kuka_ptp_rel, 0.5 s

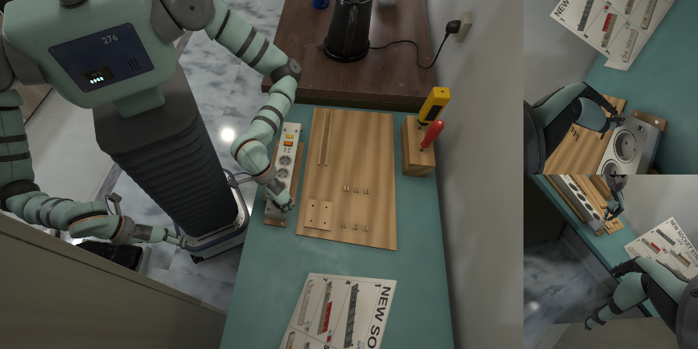R joints 34 29 -38 101 75 -82 12, 439 -50 109, 0 0 -100, 47 88 0, 81, tips 13 -10 103, 18 89 104, 3 90 105. L joints 24 46 -40 109 41 -99 106, 464 272 73, 5 3 -100, -90 -44 -6, 1, tips 13 -29 105, 13 -48 105, 5 -37 61. Torso joints 370. Base. Camera 769 163 819, -50 12 -86, 38 92 -9

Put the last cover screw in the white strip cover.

L: PTP_REL {A1 -0.11, A2 -0.02, A3 -0.20, A4 -0.51, A5 -0.52, A6 0.79, A7 -0.24}
L: GRIP(0.0)
